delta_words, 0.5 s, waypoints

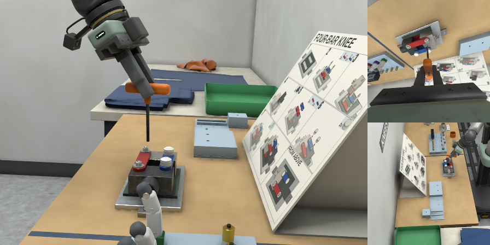R -55 119 679, 53 83 -17, 30 0 95, 17. Camera 282, 1 25 97, 100 -4 0

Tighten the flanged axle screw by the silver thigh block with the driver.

R left 6 down 8 away 2 tipaway 0 close 6
